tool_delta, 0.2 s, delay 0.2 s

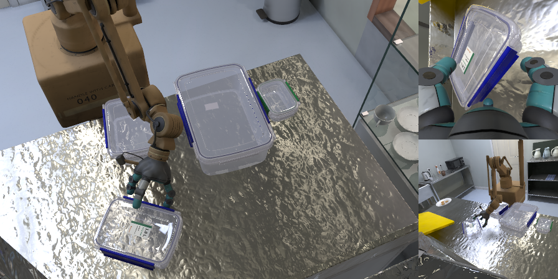R -203 1162 561, -30 61 -73, 18 79 58, 112, tips 0 -66 120, 58 33 119, -57 33 120. Camera 1251, -1 84 55, 100 2 0

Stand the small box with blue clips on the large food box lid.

R482505499505496504501t500500500i500500500m499500500
